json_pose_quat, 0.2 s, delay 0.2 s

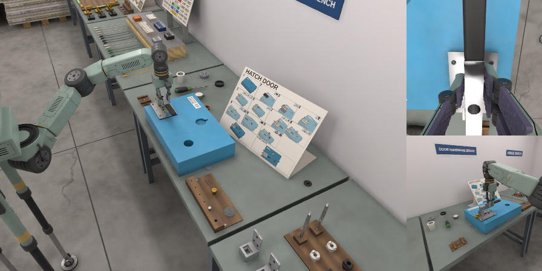R 821 150 177, 0 0 -100, -100 -1 0, 23. Base. Camera 442 -1020 1042, 33 67 -67, 89 -45 0
{"arm": {"position": [0.821, 0.150, 0.177], "rotation": [0.002, -0.709, 0.705, -0.001], "gripper": 0.023}, "base": [0.000, 0.000, 0.000]}

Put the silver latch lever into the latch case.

{"arm": {"position": [0.823, 0.150, 0.171], "rotation": [0.002, -0.706, 0.708, -0.001], "gripper": 0.015}}
